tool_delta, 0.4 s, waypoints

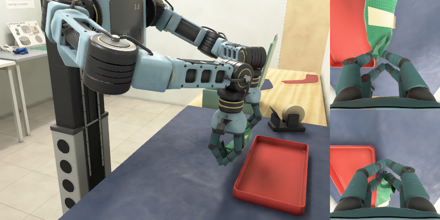R 162 391 693, -1 100 0, -91 -1 42, 0, tips 19 -3 131, 19 6 133, -19 9 133, -19 -6 133. L 265 391 915, -1 100 1, -91 -1 42, 0, tips 19 -5 128, 19 -21 129, -19 -4 131, -19 5 131. Base. Camera 485, 0 35 94, 100 -1 0

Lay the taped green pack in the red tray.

R486399509501500500501t500531475i500453455m500452456r500547455 L486399510501500500500t500476480i500541474m500543459r500457459 B500500500
